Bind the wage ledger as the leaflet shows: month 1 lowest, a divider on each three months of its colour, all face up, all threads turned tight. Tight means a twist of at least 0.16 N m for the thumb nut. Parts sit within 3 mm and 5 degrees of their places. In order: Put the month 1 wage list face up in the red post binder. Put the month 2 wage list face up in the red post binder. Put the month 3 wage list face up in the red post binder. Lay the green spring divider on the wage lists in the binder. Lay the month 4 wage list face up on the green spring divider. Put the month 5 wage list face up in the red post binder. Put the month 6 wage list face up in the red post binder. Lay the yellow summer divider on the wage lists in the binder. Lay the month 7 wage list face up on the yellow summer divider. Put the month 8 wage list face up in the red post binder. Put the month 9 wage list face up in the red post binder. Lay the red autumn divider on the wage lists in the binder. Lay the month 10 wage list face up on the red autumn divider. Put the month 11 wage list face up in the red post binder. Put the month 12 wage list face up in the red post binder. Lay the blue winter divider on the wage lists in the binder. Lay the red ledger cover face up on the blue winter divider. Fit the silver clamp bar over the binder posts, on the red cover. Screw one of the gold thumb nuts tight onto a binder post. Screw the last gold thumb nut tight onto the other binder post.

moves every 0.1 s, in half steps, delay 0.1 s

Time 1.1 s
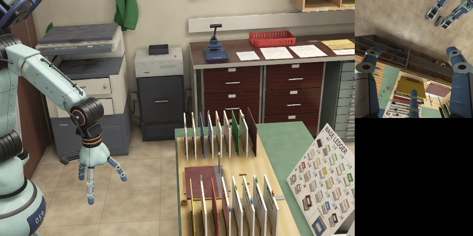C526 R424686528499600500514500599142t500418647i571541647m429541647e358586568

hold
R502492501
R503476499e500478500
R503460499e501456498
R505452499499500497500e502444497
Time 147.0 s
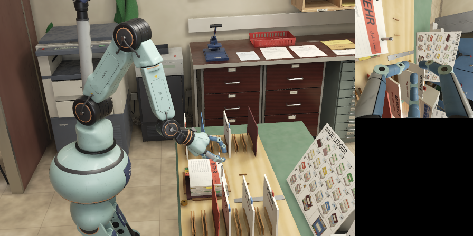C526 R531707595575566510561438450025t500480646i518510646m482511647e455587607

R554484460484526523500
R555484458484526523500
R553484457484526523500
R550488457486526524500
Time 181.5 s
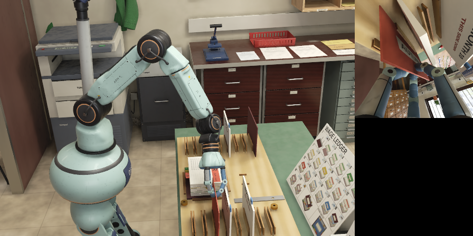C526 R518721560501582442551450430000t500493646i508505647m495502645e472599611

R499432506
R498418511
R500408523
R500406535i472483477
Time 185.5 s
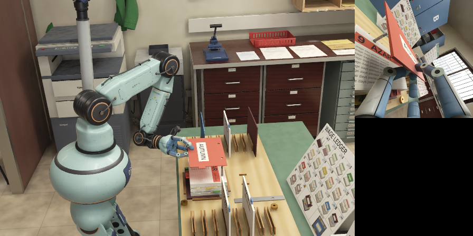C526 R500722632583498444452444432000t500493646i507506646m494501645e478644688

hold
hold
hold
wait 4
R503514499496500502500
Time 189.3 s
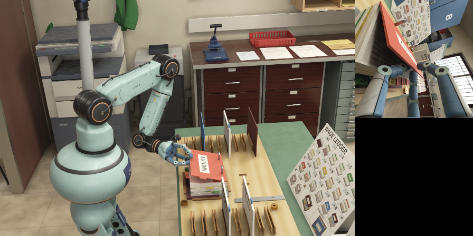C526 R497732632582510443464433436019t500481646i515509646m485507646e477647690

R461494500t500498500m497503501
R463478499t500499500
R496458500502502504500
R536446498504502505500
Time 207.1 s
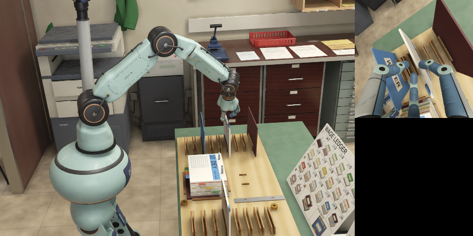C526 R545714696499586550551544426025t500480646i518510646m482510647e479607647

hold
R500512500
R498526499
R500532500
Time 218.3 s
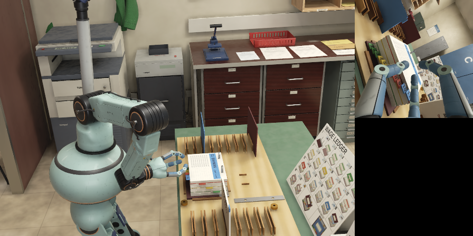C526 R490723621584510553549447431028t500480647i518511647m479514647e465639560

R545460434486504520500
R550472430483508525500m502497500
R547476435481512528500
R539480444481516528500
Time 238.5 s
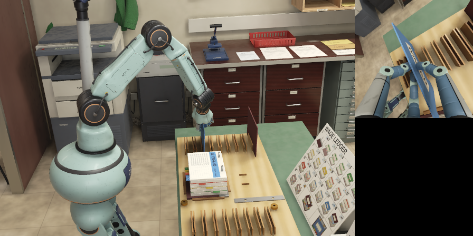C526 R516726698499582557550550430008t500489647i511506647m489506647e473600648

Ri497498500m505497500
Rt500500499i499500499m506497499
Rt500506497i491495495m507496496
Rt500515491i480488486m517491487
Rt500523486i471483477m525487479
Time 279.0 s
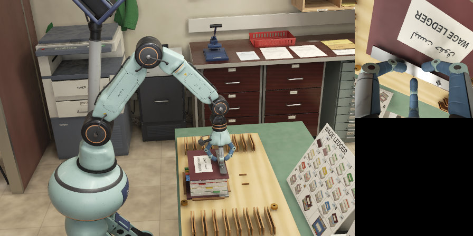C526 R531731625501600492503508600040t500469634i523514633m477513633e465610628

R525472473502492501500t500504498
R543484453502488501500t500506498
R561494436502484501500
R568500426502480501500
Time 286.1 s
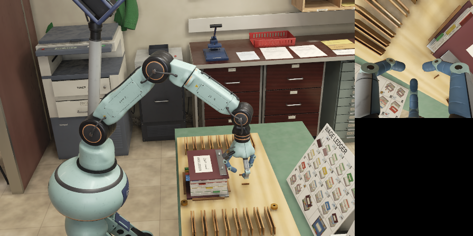C526 R552726590499600500478500597039t500472632i524514633m476514633e480626611

R586512451498470499500
R584522452499472497500
R571542458499474497500
R556562468499476497500
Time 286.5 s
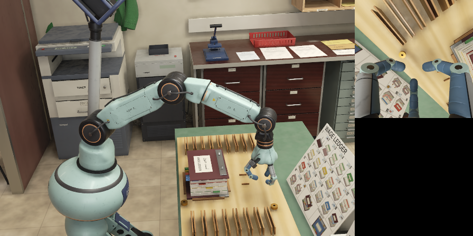C526 R571730579500600500457500590039t500472632i524514633m476514633e492648604

R532576481498478499500
R512578495498484499500
R502560501499490497500
R500542500
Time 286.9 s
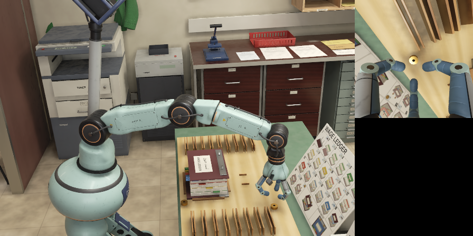C526 R576745576499600500445500583039t500472632i524514633m476514633e496662602

R501520498
R500506500500500500500
hold
R500500500
hold
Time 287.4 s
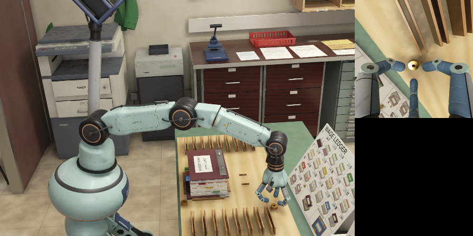C526 R576749576500600500444500583039t500472632i524514633m476514633e497663602

R500502500
R500512500
R502524501
R502530501
R500530500
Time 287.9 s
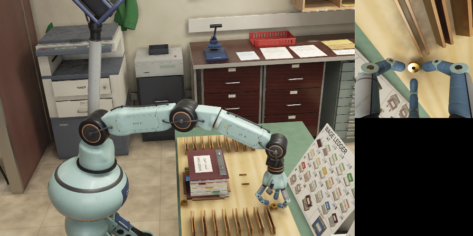C526 R577754576500600500444500583039t500472632i524514633m476514633e497666602

R500526500
R500522500
R500512500
hold
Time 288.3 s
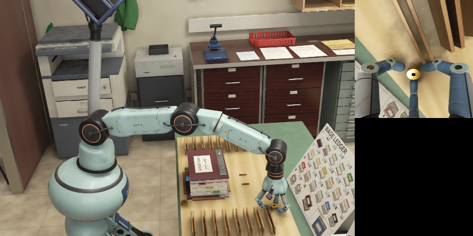C526 R577758576500600500444500583039t500472632i524514633m476514633e498669602

hold
Rt500505500i496497500m504498500
hold
Ri496497500m504498500
Rt500503500i495498500m504497500
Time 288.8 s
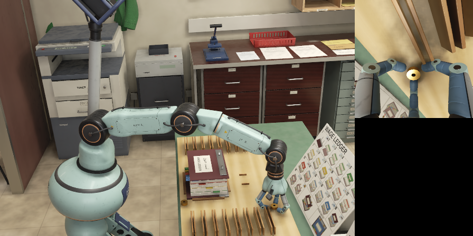C526 R577758576500600500444500583032t500476632i521512633m479512633e498669602

Rt500503500i495498500m504497500
Rt500503500i495498500m505497500
Rt500503500i496497500m505498500
Rt500499500i499499499m501500499
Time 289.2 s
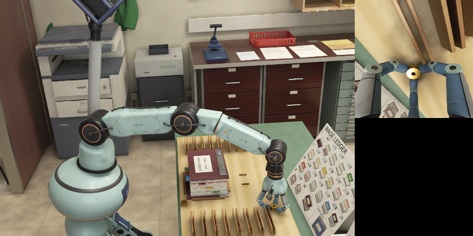C526 R577758576500600500444500583024t500479633i516510633m483510634e498669602

Rt500502498i495497496m505497496
Rt500505496i491495493m509495493
Rt500507496
Rt500505497i494496496m507496496
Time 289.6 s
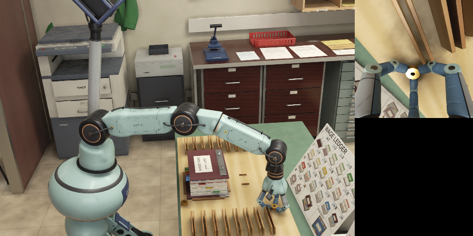C526 R577758576500600500444500583021t500479632i515509631m484509632e498669602

R500500500
Ri494496497m506496497
hold
R500496500
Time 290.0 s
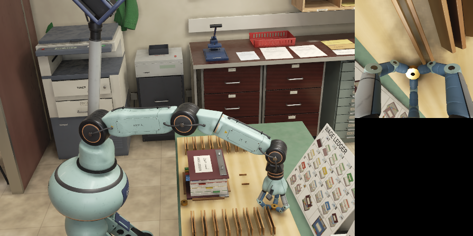C526 R577758576500600500444500583021t500479632i515509632m484509632e498669602

R500480500
R500460500500498500500
R500440500500494500500
R497424501500490500500
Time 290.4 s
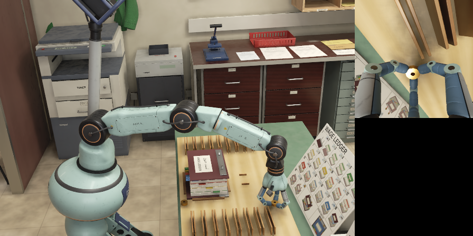C526 R577748576500600500441500581021t500479632i515509632m484509632e497664602

R493406505500484500500
R483402513500482500500
R463418532500480500500m507495496
R440438551500478500500
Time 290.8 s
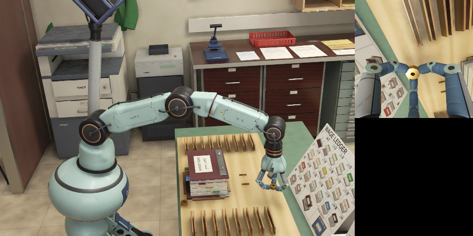C526 R572731580501600500432501573021t500479632i515509632m484509632e492647605

R424460562501476503500
R418478566501474503500t500506497i493495495m508495495
R417490567499474502500t500507496i492494494m509495494
R416496569499476502500i491494494m509494494
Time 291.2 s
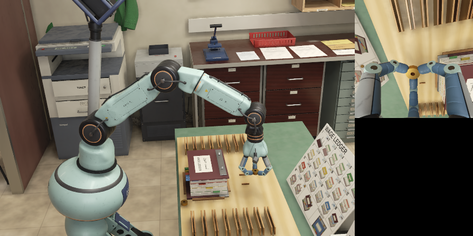C526 R555725593501600500419501559021t500479632i515509632m484508632e479624613

R416500569501478503500
R417500567502478501500
R423500564502482501500
R431504559501486503500
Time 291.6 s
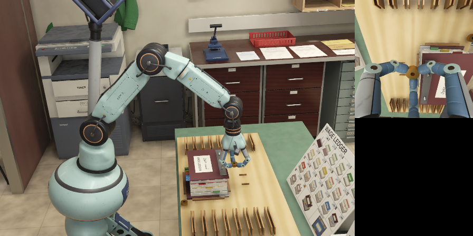C526 R537725608501600500411501546021t500479632i514509631m484508632e467612621

R455514538501490503500
R478520517
R493514505502498501500t500506497i494495496m507495495
Rt500505498i496496498m506496497
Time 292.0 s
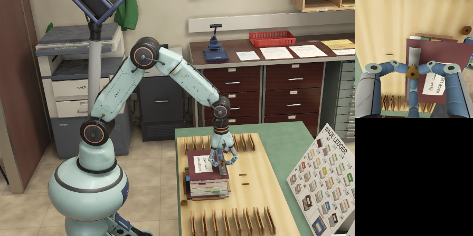C526 R530728613500600500409500541021t500479632i515509632m484508632e464610623

R500500500
Ri495496497
Rt500506496i494495495m507495495
R500504500t500507496i493494495m508495495
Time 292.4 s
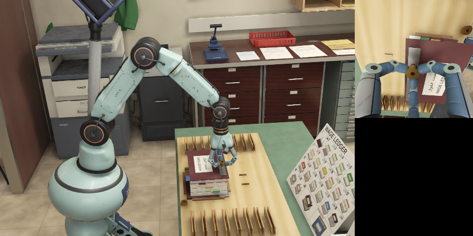C526 R530728613500600500409500541021t500479632i515508632m484508632e464610622

R499510502
R499510502500506500500m508494494
R500508500500512500500
R500508500500522500500
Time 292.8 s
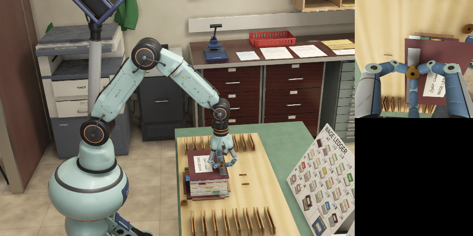C526 R530730613500600500411500545021t500479632i515508632m484508631e465610622

R502510501500532500500t500508495i491494494m508494495
R500498500500490500500t500510494i489493492m510493494
hold
hold
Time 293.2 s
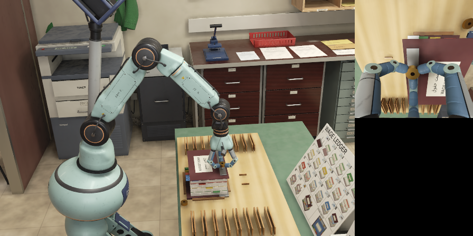C526 R530730613500600500411500546020t500479631i515508631m484508631e465610622

R500500500
hold
hold
Rt500508496i491493494m508493495
R500504500
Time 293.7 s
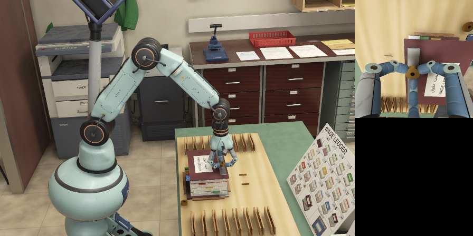C526 R530730613500600500411500546020t500479631i515508631m484508631e465610622

R500506500
R500506500t500510495i490492493m510493494
Rt500510494
R501502498t500509495i491493494
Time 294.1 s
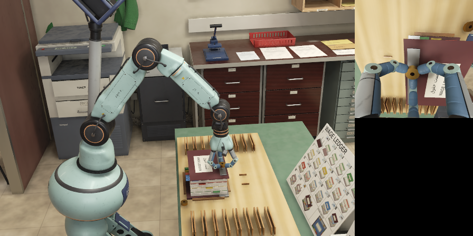C526 R530731614500600500411500546020t500479632i514508631m484508632e466611622

R501504498
R500506500t500510494i491492493
Rt500511493i489491492m513492492
R499504497t500512493i488490490m514491490
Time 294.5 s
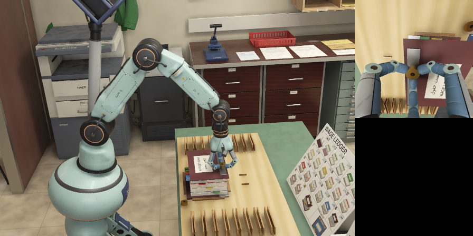C526 R530732614500600500411500546020t500480631i514508631m484508632e466611622

Rt500512492i487489489m515490489
R501504498t500512493
Ri488489490
R501504498
R501506498
hold
R498506499
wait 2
R500506500
R500504500
R499502497
hold
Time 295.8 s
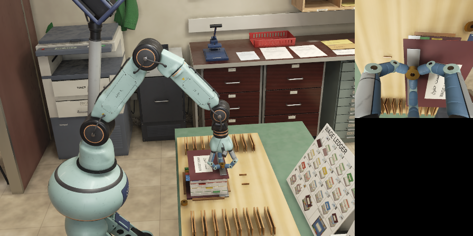C526 R530732614501600500411500546020t500480631i514508631m484508631e466611622

R498502499
R498500499
R499502497
R498504499
R500504500
R500506500
hold
R497504501
R499502502
hold
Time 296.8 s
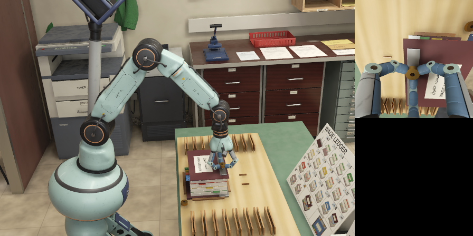C526 R530732614500600500411500546020t500480631i514508631m484507631e466611622

R502500501
hold
R501502503t500511493i490489492m513492491
R501504503t500512493i489489491m513491491
Rm514491490
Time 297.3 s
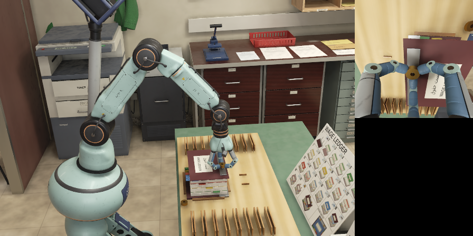C526 R530732614500600500411500546020t500480631i515508631m485508631e466611623

R502506501i488489490
R503504502
R504502500
R503502499
R500502500
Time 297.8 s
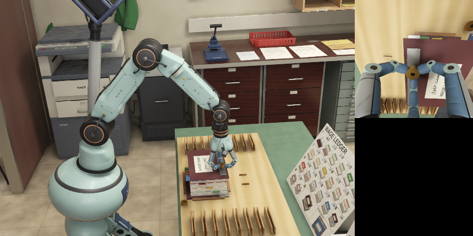C526 R530732614500600500411500546020t500480631i515508631m485508631e466611622

R500504500
hold
R500506500
R501506498
R502502497
R501502498
R500504500t500513492i488489491m513490490
hold
R500506500
R498508499
R499506497
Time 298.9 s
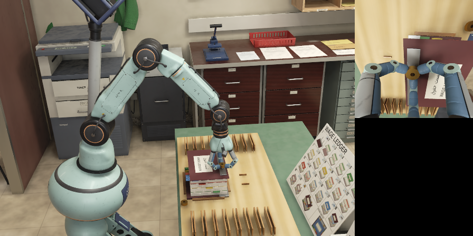C526 R530732614501600500411500546020t500480631i515508631m485508631e466611622

R499502497
hold
R498506499
hold
R498506499
hold
R497504498
hold
R498504499
Rt500512493i488490491m512489491
R498506499
hold
